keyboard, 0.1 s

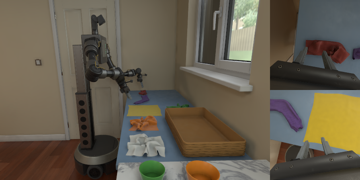R -58 401 1453, 40 90 17, 40 -1 -92, 42. L 89 431 2083, 26 95 -15, -7 -14 -99, 50. Base. Camera 1299, 0 22 98, 100 2 0

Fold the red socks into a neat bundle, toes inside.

L> a1 w3 q1 l1
